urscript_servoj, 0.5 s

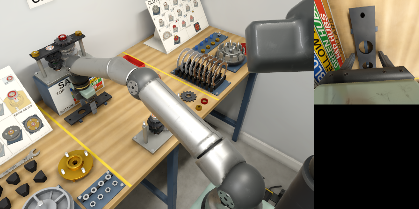R joints 9 68 20 43 -20 72 -85, 755 -25 22, 0 0 -100, -100 0 0, 72. Torso joints 547. Base. Camera -32 361 816, 49 -52 -70, -75 -66 -3
servoj([0.1568, 1.1890, 0.3510, 0.7460, -0.3457, 1.2500, -1.4817])
rq_move(88)
set_torso([0.547])
set_base([0.000, 0.000, 0.0000])

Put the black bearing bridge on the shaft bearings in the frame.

servoj([0.1610, 1.1756, 0.3515, 0.7643, -0.3448, 1.2458, -1.4799])
rq_move(162)
